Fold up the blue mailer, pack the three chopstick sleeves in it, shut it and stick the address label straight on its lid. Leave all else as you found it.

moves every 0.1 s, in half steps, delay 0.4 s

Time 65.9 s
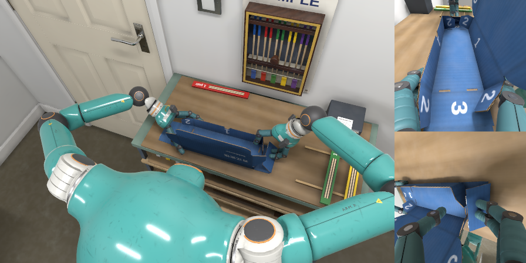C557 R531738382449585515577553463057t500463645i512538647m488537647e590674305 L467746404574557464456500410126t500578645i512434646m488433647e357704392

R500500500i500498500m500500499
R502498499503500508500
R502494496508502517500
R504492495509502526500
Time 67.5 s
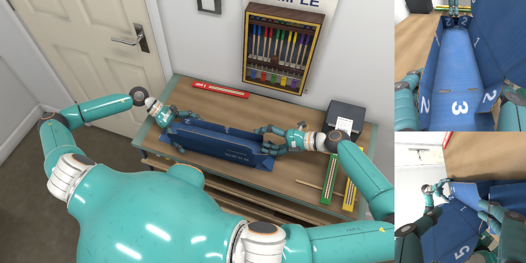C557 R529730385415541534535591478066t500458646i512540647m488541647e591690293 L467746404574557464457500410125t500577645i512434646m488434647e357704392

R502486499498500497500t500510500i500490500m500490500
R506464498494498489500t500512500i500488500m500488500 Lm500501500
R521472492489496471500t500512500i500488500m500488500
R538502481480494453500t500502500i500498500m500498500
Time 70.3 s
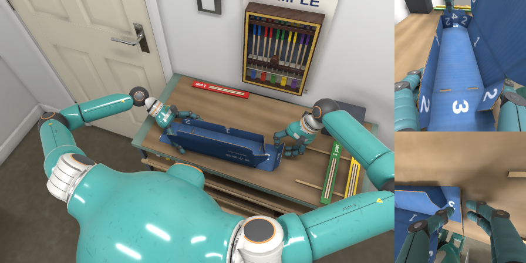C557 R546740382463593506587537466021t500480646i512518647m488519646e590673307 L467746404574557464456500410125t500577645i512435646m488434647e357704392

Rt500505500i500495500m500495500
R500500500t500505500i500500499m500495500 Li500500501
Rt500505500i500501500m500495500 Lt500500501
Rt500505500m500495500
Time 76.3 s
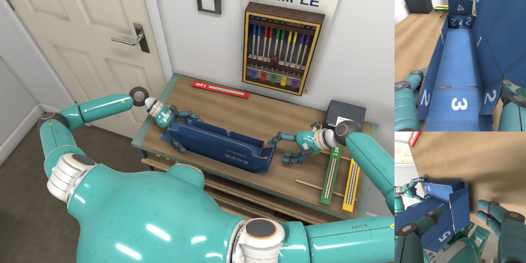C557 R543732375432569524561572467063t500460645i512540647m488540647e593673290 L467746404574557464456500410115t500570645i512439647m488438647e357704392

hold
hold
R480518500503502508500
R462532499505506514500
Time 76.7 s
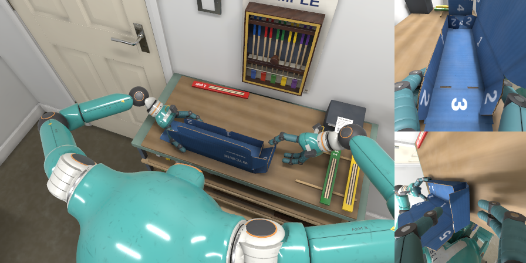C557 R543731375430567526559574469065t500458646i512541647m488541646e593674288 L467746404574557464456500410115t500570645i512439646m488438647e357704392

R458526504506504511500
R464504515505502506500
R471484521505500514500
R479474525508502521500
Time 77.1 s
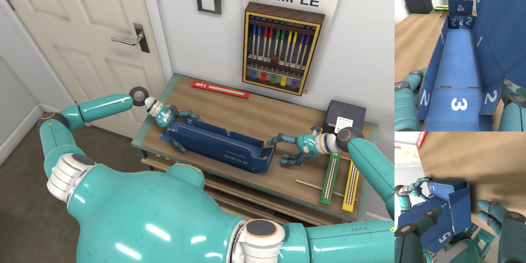C557 R540734375428564527556577469066t500458646i512541647m488541646e593675288 L467746404574557464456500410115t500570645i512439646m488438647e357704392

R481478524512502526500
R479484523513502528500
R486492515509502518500
hold
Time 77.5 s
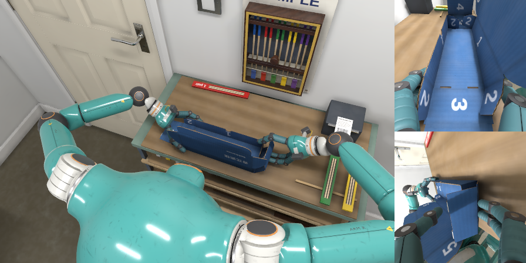C557 R532733378423555531548583471066t500458646i512541647m488541646e593680289 L467746404574557464456500410115t500570645i512438646m488438647e357704392

Rm500499500
hold
hold
R503502508500496500500t500508500i500492500m500491500 L502500499t500499500i500501500
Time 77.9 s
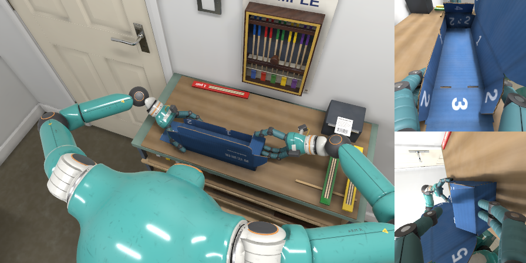C557 R529730382416540536534591477066t500458646i512541647m488542646e592687290 L467746404574557464457500410115t500570645i512438646m488438647e357704392

R507504512500494500500t500512500i500488500m500488500e495518516 L504500499t500499500i500500501
R506506511499496498500t500512500i500488500m500488500e496520511 L506500498i500501500
R502508503499498496500t500512500i500488500m500488500e498512504 L506500498
R498510501497498492500t500505500i500495500m500490500e499502506 L505500496t500499500
R497508502496498488500t500505500i500495500m500495500
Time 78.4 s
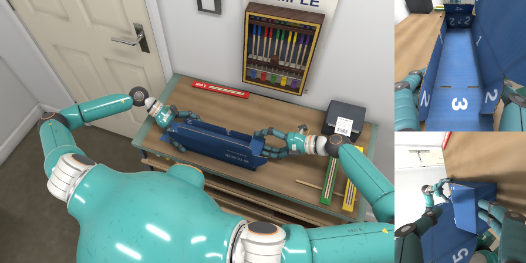C557 R529730383415540535534591477064t500459646i512540647m488541647e592687291 L467746404574557464457500410115t500570645i512438646m488438647e357704392

R495508504494498485500t500503500i500496500m500495500 Lt500499501
R495510504491500482500t500507498i500495499m500496499 Lt500498501
R495510504489500476500t500514495i500490497m500490497
R495510504489498471500t500515495i500489497m500488497 Li500502501
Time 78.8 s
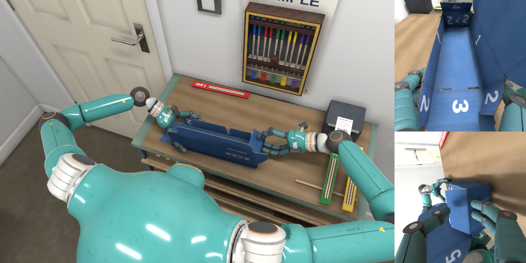C557 R530732384416544532538590477037t500474646i512527647m488528647e591690293 L468746403574557464456500410117t500571644i512437646m488437647e358705392

R495508504487498470500t500495502i500501501m500499501 Lt500497501i500503501m500501500
R494510505487498470500i500505502m500503502
R495510504489498471500m500505502
R497510502489498471500 Lt500497501
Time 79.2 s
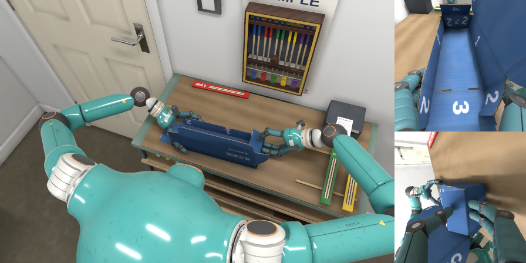C557 R530734385423557528551582472024t500481644i512522646m488523646e591685297 L468746403574557464456500410117t500571644i512437646m488437647e358705392

R498508504487498470500i500501500 Li500504500
R495506504487498470500m500499500
R494506505486498471500m500499500 Lt500497501
R495508504486498471500e481476549 Li500504501
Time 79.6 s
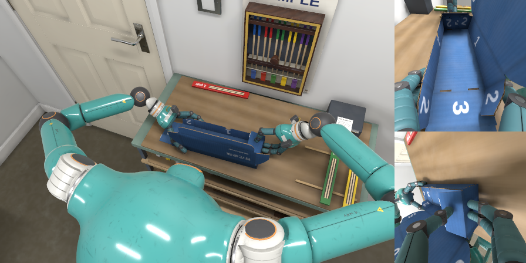C557 R529737385438575521568565466027t500478645i512522647m488522647e591679304 L468746403574557464456500410116t500571645i512437646m488438647e358705392

R498512501487498470500e480476547 Lt500496501
R503514498487498470500
R505516496489498471500 Li500505501
R506516498490498473500 Lt500497501
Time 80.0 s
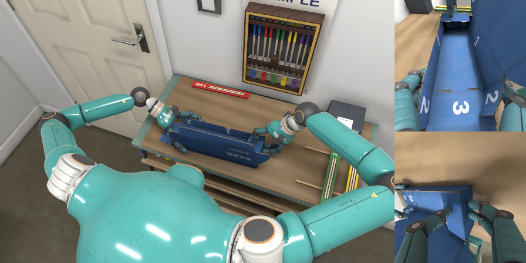C557 R529739386456589512581545462029t500476646i512523647m488523647e588674313 L468746403574557464456500410116t500571645i512438645m488438647e358705392

R503520498492498483500
R502524499 Lm500501500
R503522498498500497500 Lt500498501
Rt500503499
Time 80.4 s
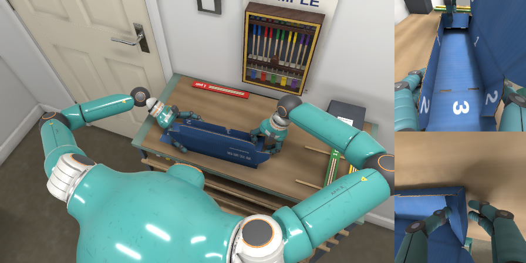C557 R529742385477597503589523460030t500476646i512523647m488522647e584670322 L468746403574557464456500410115t500569645i512438646m488438647e358705392

Rt500505499 Li500505501
hold
Rt500506500 Lt500498501m500502501
Rt500507500 Li500506502
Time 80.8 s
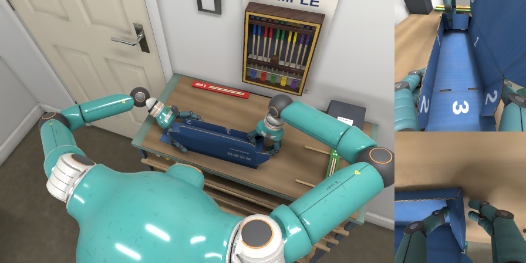C557 R529745386484599500591515461033t500473646i512523647m488522647e582671326 L468746403574557464456500410114t500569645i512438646m488438647e358705392

L501498502
Rt500507499
Rt500507499 L501498502i500505501m500501500
Rt500507499 Lt500493501i500504501
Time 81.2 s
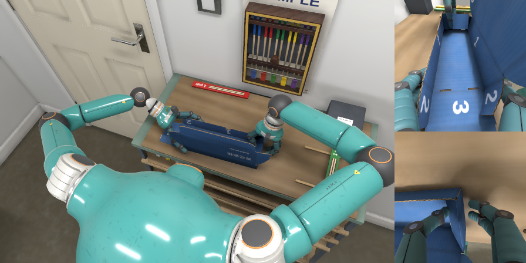C557 R529745386484599500591514461032t500473646i512523647m488522647e581671326 L468746403574557464456500410115t500570645i512438646m488438647e358705392

Rt500507499 Lt500490502i500505501m500503501
Rt500507499 Lt500488502i500508501m500506501
Rt500507499 Lt500491502
Lt500493501
Rt500507499 Lt500494501i500507501m500506501
R508508497t500505499i500502500m500502500 Lt500489502i500513501m500510501
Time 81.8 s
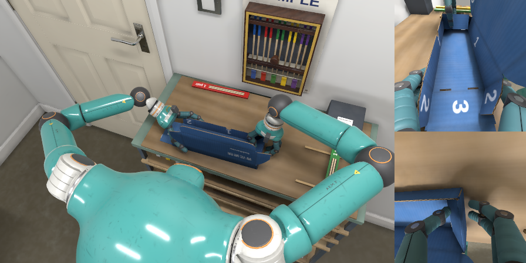C557 R529745386484599500591514461030t500475646i512523647m488522647e581671326 L468746403574557464456500410113t500568646i512438647m488438647e358705392

R508504501497498500500 L500500500498496501500t500478503i500520502m500518502
R508500507497496500500 L500500500498494501500t500470503i500526502m500523502
R507496510500494500500 L500500500498494501500t500472503i500524502m500522502
R504494509t500504499 L500500500500492500500t500472502i500525501m500522501
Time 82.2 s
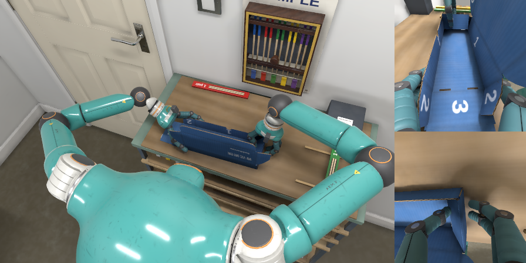C557 R529745386484599500591514461030t500476646i512523647m488522647e581671326 L468746403574557464456500410112t500567645i512438647m488438647e358705392

R504496505500498500500 L500500500500492500500t500473502
Rt500502499 L499500498498494501500t500479502i500521501m500518501
L500500500500496500500t500483502i500515501m500513501
Rt500500499 Lt500486502i500512501m500510501
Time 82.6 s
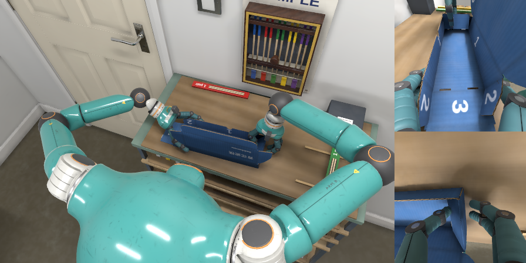C557 R530744387484599499592514463032t500476646i512525647m488524647e581671327 L469746403575557466459500409110t500566646i512439647m488439647e357704392

Lt500489502i500509501m500507501
Rt500499500 Lt500493501i500507500m500504500
Rt500499500 L500500500t500495500i500505500m500503500
R500500500t500499500 Lt500497500i500504500m500502500
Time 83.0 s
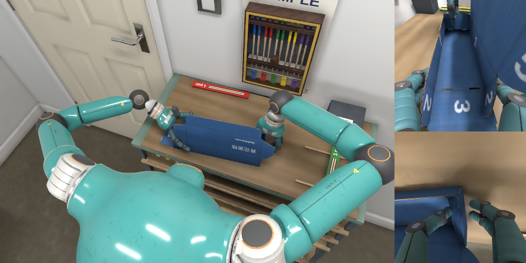C557 R530743388484599499592514464030t500478645i512525647m488524647e581670327 L469746403576557469463500407103t500562646i512442647m488443648e356704391

Rt500499501 Lt500498501i500503501m500501500
Rt500499501 Lt500499501i500502501m500500499
Rt500499501 Lm500499500
Rt500499500 Li500503500m500501500
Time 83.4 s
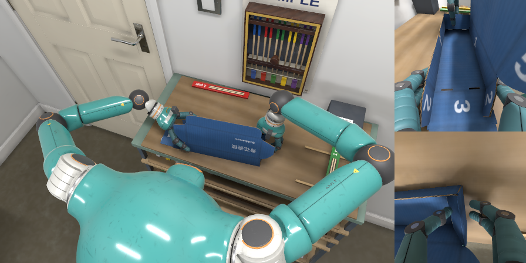C557 R530743388484599499592514464031t500477645i512525647m488524647e581670327 L469746403576557470463500407105t500563646i512442647m488442647e356704391

Lt500496501i500505500m500503501
Lt500493501i500507500m500506501
L500502500t500492501i500507501
Lt500491501i500508501m500506501
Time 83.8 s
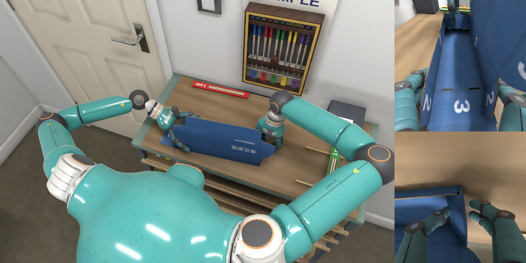C557 R530743388484599499592514464032t500475646i512525647m488524647e581670327 L469746403576557470463500407108t500565646i512441647m488441647e356704391

Lt500494501i500506501
Lm500504500
Lt500496500i500505500m500503500
Ri500497500m500497500 Lt500497500i500503500m500501500
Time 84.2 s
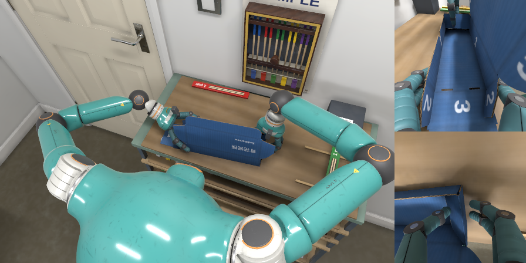C557 R530743388484599499592514464033t500474645i512525647m488524647e581670327 L469746403576557470463500407105t500564646i512442647m488442647e356704391

R503502508500496500500i500495500m500494500 Lt500498500
R510504517500490500500i500495500 Lm500501500
R510510517500490500500i500495500m500494500 Lt500498501i500503500m500501500
R507514512500494500500i500495500m500494500 Li500502500
R505512506499496498500i500495500m500494500
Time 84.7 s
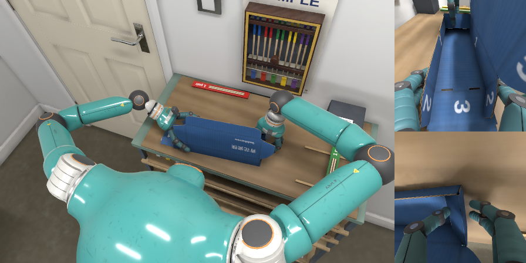C557 R530743388484599499592514464033t500474645i512524647m488524647e581670327 L469746403576557470463500407105t500564645i512441646m488442647e356704391

Ri500495500m500494500 Lt500498500m500501500
R502500499i500495500m500494500
Ri500495500m500494500
R503498500i500495500m500494500 Lm500501500
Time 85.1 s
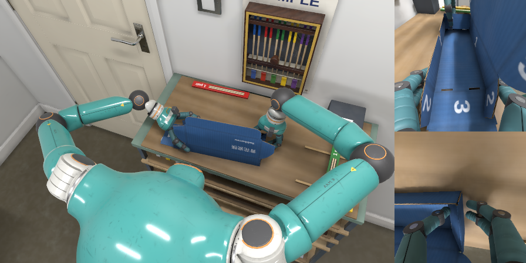C557 R532745391484599498594514469027t500474645i512518647m488517647e580672329 L469746403576557470463500407107t500565645i512441646m488441647e356704391

Ri500495500m500494500
R503498500i500495500m500498499
Rt500501500i500495500 Lm500501500
R502500499t500509497i500495497m500492496
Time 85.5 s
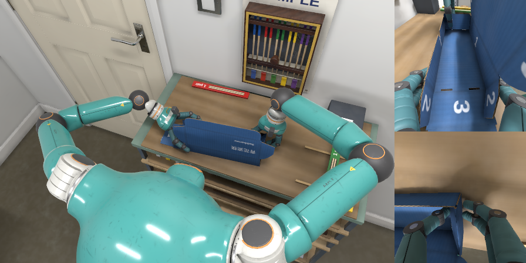C557 R532745391485599497595514470021t500473646i512513647m488510647e579672330 L469746403576557470463500407108t500565645i512440646m488440647e356704391

R502500499t500520493i500488493m500484493
Rt500529488i500482489m500478489
hold
Rt500523489i500485493m500482491
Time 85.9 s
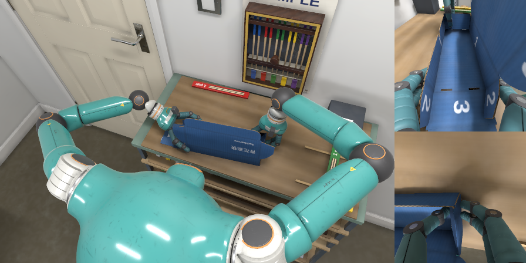C557 R533745391485599497595514470017t500473646i512507647m488507647e580672329 L469746403577557470463500407108t500565645i512440646m488440646e356704391

Rm500483492
Rt500522489
R491498494501504502500 L496502501498504501500
R483498488501508502500 L491502502498508501500
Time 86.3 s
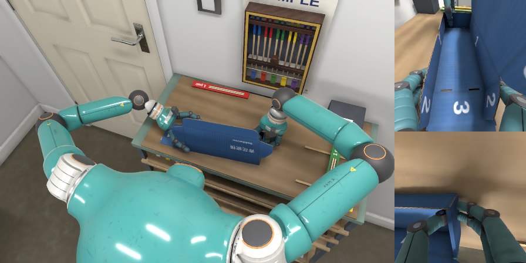C557 R533745391485599497595513470001t500482644i512500642m488500644e580672329 L469746403577557470463500407108t500565645i512440646m488440646e356704391

R480500483501510502500 L490500503500510500500
R480500483501510502500 L489500506500510500500
R480500483500510500500 L489500506500510500500
R481500482500510500500 L490498503499512498500
R486500488501508502500i500488494 L493498500
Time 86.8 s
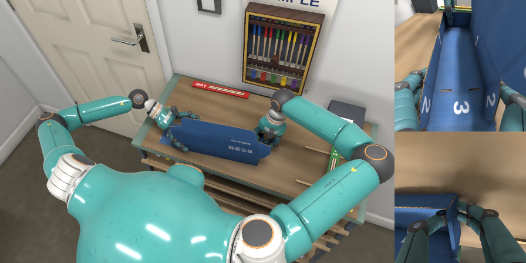C557 R532745390485599497594514469000t500482644i512499643m488499644e580672329 L468746403576557469462500408108t500565645i512440646m488440646e356704391

hold
hold
R500502500500500500500 Lt500498501i500502501
R500506500 L497500502t500499500i500501500m500501500
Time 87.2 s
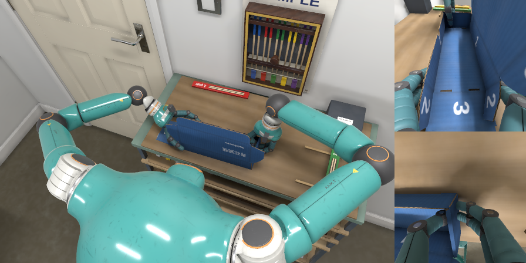C557 R528745385485599499591513461000t500482644i512499643m488499644e581671327 L465746405573557462454500411108t500565645i512440646m488440646e356704391

R498510501e500498503 L473492510501498502500t500501500i500499500m500499500
R500510500 L445482521501494502500t500502500i500498500m500498500
L432478526500494500500t500504500i500497500m500497500
L432476526499494498500t500505500i500496500m500495500
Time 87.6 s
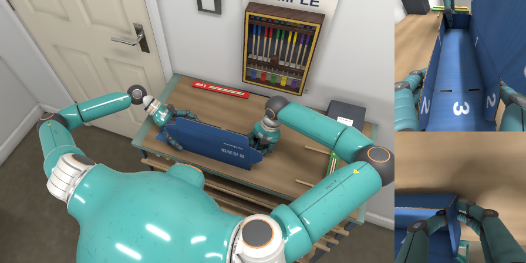C557 R527745385485599499591514460000t500482644i512499643m488499644e581672327 L464746404573557461453500412108t500565645i512440646m488440646e356704391

L433476527498492501500i500493500m500494500
L438478524498494501500t500501500i500495500
Rt500523488i500489495m500485492 L461488514500496500500
Lt500499501
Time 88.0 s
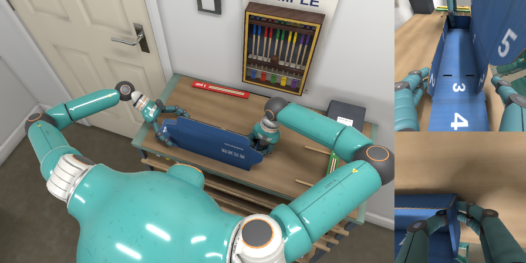C557 R527747385485599499590514460000t500482644i512499643m488499644e581671328 L453742409574557464457500410114t500568645i512437646m488437646e350700388

Lt500499501i500500501
L503500500
hold
L500500500i500501500
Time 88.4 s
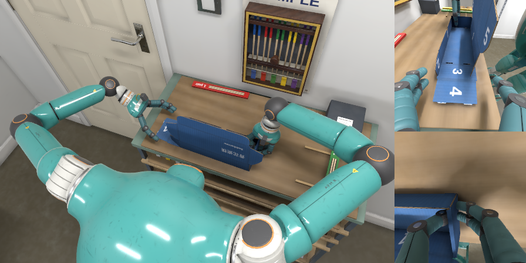C557 R527747385485599499590514460000t500482644i512499644m488499644e581672328 L442739413575557468461500408122t500570645i512431646m488432646e343694383

L502494503497498502500t500496500i500504500m500505501
R500502500 L512464526480490513500t500488500i500512500m500513501
R500504500 L525434551461480524500i500512500m500513500e544468552
L536424555451474529500t500491500i500511500m500511500
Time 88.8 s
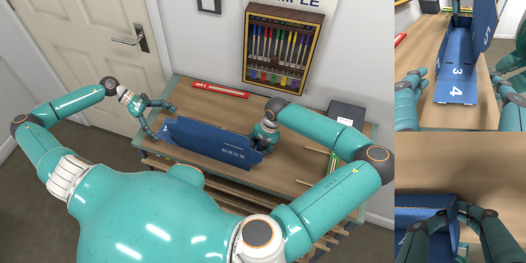C557 R527747385485599499590514460000t500482644i512499644m488499644e581671328 L442739413575557468461500408121t500570646i512431647m488432646e343694383

L543432538450472530500t500495500i500511500m500511500
R500504500 L558460497451472529500t500496500i500512500m500512500
L572488456454474529500t500495500i500511500m500512500
L578506434453474527500t500493500i500512500m500512500
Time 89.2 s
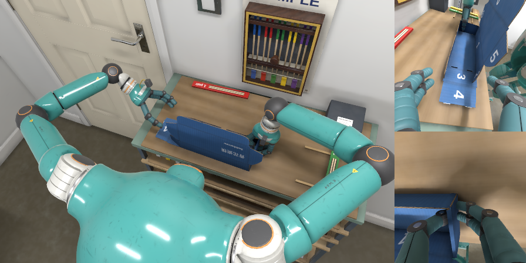C557 R527747385485599499590514460000t500482644i512499644m488499644e581672328 L446729420572559463471477407098t500559646i512443647m488444647e348690389

L580508430455474526500t500491500i500512500m500512500
L580508430455476526500t500491500i500512500m500512500e542502523
L579508432457476527500t500491500i500512500m500512500
L579510432457476527500t500491500i500512500m500512500
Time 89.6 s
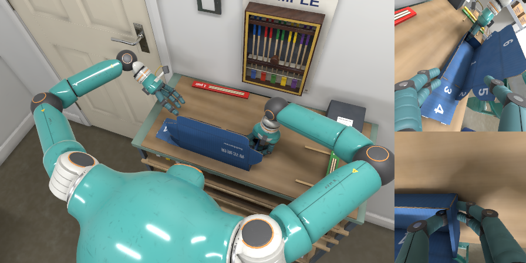C557 R527747385485599499590514460000t500482644i512499644m488499644e581672328 L457722419567560456495445417082t500554646i512454647m488455647e359687398

L578510430456476525500t500489500i500513500m500512500
Rt500524487i500490495m500486493 L578508434459478523500t500488500i500513500m500513500
L576510441467480519500t500488500i500513500m500513500
L573510451480486513500t500487500i500506500m500506500
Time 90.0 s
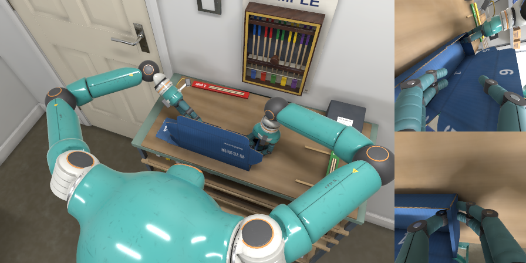C557 R527747385485599499590514460000t500482644i512499644m488499644e581672328 L477724401564556448525421445055t500542646i512470647m488471647e368688404

L569510462489494506500t500487499i500506499m500506499
L566512468495498504500t500486499e562504509
L564512472498498501500t500497499i500504499m500504499e560502508
L564510472t500490496i500511497m500510497
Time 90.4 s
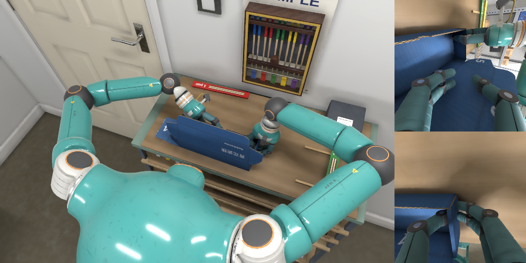C557 R527747385485599499590514460000t500482644i512499644m488499644e581672328 L494726387564552443545415473026t500528646i512485647m488485647e381692408

L563514474t500497500i500500501m500500501
L564512472t500490497i500505498m500505498
L561510475t500502502i500496501m500496501
L535506484t500499500i500501500m500500499
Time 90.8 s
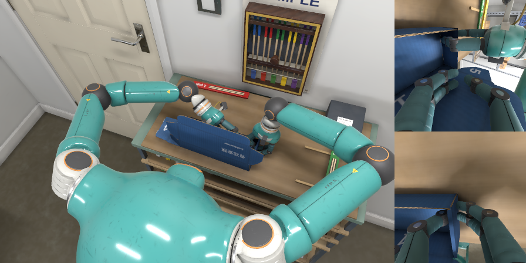C557 R527747385485599499590514460000t500482644i512499644m488499644e581671328 L508729380564551442547415477010t500516645i512489646m488490646e395693410

L512502496t500502502i500496501m500496501
Lm500497501
Lt500501501
hold
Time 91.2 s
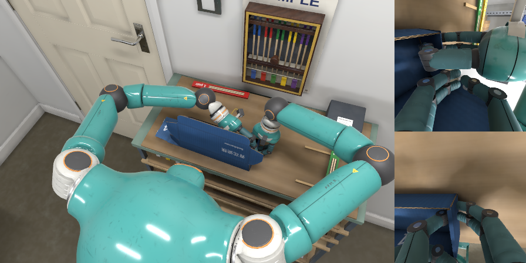C557 R527747385484599499590514460000t500482644i512499644m488499644e581672328 L522731374564551442547415477001t500510644i512492645m488493645e408695410

hold
L494514502
L491528504
L494528505
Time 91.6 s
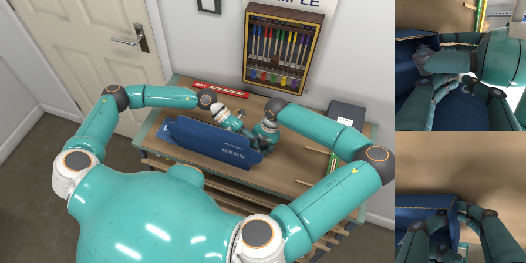C557 R527747385485599499590514460000t500482644i512500644m488499644e581671328 L522731374564551442547415477005t500511645i512489646m488490646e410695409

L495518504i500499501
R500506500 L495518504
R500508500 L495520504i500492504m500498501
R500510500 L495522504i500489505m500496502
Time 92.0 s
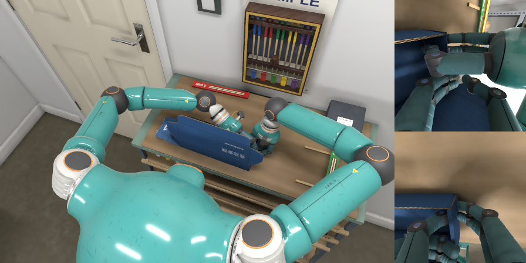C557 R527747385485599499590514460000t500482644i512500644m488499645e581672328 L521735374564551442546415477003t500512645i512492645m488490646e409697409

L495526504i500485506m500493503
R500512500 L495528504i500482507m500491503
L495530504i500478508m500487504
Rt500525486i500491496m500487494 Li500474510m500485506
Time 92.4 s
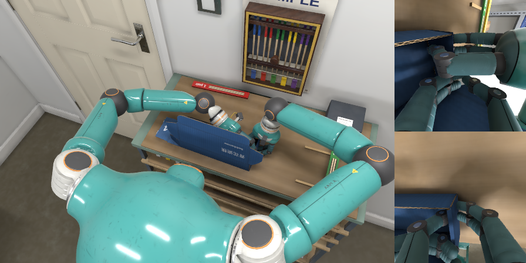C557 R527747385485599499590514460000t500482644i512500644m488499644e581672328 L520736374564550442546414477000t500512645i512500642m488495644e408699408

R500512500 L498526504i500470511m500482507
Li500466512m500479508
Li500463512m500477508
Li500460512m500475508
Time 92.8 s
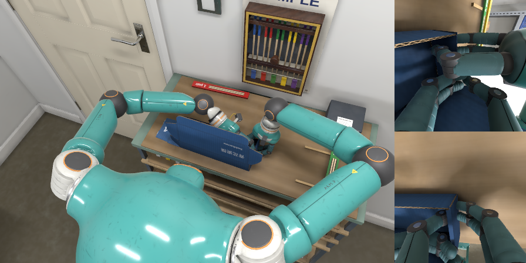C557 R527747385485599500590514460000t500482644i512499643m488499644e581672328 L520738375565549442545414477000t500512646i512504640m488500642e407700408

Li500457511m500474508
Li500455511m500472508
Li500453510m500471507
R500512500 L497534502i500451510m500470507
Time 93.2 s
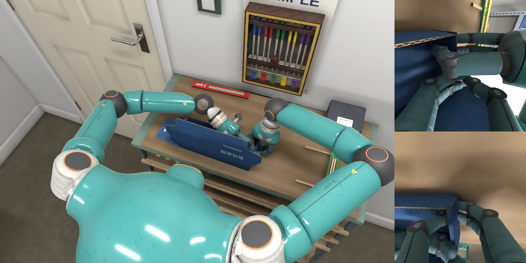C557 R527747385485599500590514460000t500482643i512500643m488499644e581672328 L520738375565549442545414477000t500512646i512503641m488499643e407700408

L498536501i500450508m500472506
R498512501 L497540502i500449508
L494542502i500447508m500472507
R498512501 L492542503i500446508
